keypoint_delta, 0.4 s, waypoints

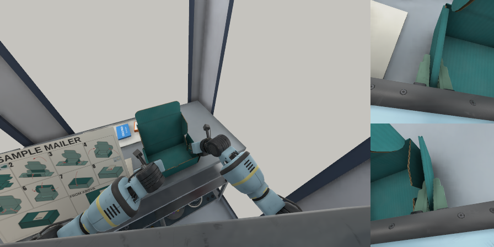R 35 558 437, -47 71 53, 86 24 44, 6. L -172 564 326, -30 73 61, 89 -2 45, 10. Base. Head -5 42. Camera 599, 0 67 74, 100 0 0

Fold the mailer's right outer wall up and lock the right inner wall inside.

R527515514457472479459491480 L502511501495497500503497503 B500500500
